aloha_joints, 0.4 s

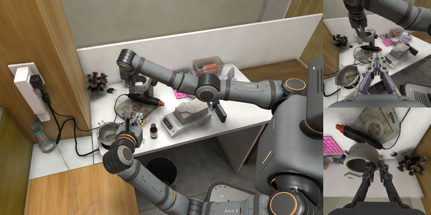R joints 81 -9 29 -28 -98 62, 732 -213 199, 23 -40 -89, 86 50 0, 12. L joints 42 5 96 74 -97 140, 573 28 275, 18 -93 -33, -98 -20 2, 0. Torso joints 518. Camera 313 477 899, 24 -62 -74, -94 -35 0
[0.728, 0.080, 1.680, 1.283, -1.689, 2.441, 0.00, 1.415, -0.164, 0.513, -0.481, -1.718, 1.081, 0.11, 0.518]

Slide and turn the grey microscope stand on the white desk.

[0.727, 0.081, 1.683, 1.285, -1.689, 2.441, 0.00, 1.425, -0.167, 0.503, -0.478, -1.718, 1.073, 0.00, 0.518]
